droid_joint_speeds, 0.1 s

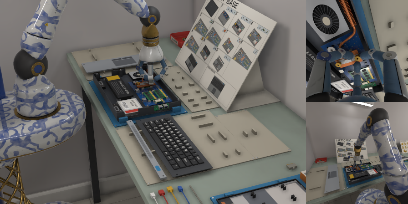R joints -18 25 -19 109 11 48 48, 490 19 20, -1 0 -100, 58 -81 0, 21, tips 0 -18 133, 15 9 133, -16 10 133. Torso joints 448. Base. Camera -69 -1615 832, 29 84 -46, 94 -34 -3

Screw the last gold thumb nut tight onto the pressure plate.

[0.37, -0.04, 0.48, 0.01, -0.30, -0.05, -1.91, 0.86, 0.000, 0.000, 0.000, 0.000, 0.000, 0.000, 0.010, -0.005, 0.000, 0.000, 0.000, 0.000, 0.00]
